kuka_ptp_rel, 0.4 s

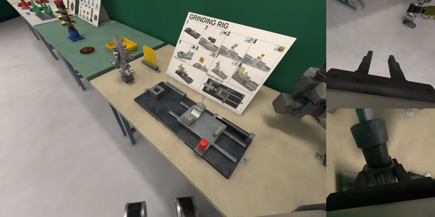R joints 113 89 -116 101 -90 86 121, 363 -479 100, 0 0 -100, -95 32 0, 56. L joints -2 128 1 105 -53 79 -68, 360 409 260, 0 0 -100, -98 -18 0, 40. Torso joints 371. Base. Head -5 50. Camera 118 -8 440, 64 -6 -77, -9 -100 0

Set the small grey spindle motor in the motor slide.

R: PTP_REL {A1 -0.15, A2 5.56, A3 5.76, A4 22.94, A5 0.74, A6 5.65, A7 -20.73}
R: GRIP(45.6)
L: PTP_REL {A1 -0.13, A2 0.06, A3 0.10, A4 -0.04, A5 0.04, A6 -0.02, A7 0.03}
